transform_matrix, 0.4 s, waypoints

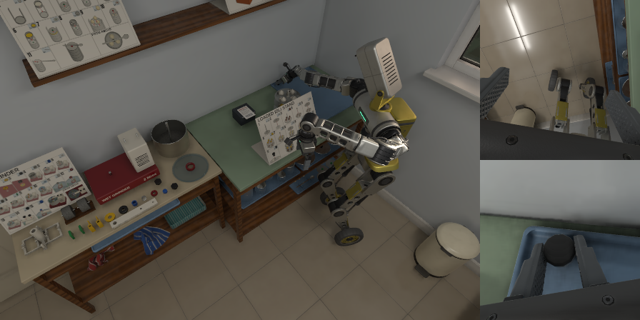R 354 -809 832, 51 -47 -72, -67 -74 0, 32. L 490 231 1166, 0 0 -100, 0 -100 0, 110. Base. Camera 839 1038 2154, -6 -64 -76, -99 12 -3
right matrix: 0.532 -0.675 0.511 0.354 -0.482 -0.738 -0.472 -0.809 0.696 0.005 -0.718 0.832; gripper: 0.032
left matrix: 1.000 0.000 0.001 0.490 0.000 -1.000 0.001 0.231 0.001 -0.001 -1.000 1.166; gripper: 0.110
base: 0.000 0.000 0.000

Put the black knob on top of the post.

right matrix: 0.575 -0.606 0.549 0.356 -0.436 -0.795 -0.421 -0.773 0.692 0.002 -0.722 0.901; gripper: 0.022
left matrix: 1.000 0.000 0.001 0.490 0.000 -1.000 0.000 0.231 0.001 0.000 -1.000 1.166
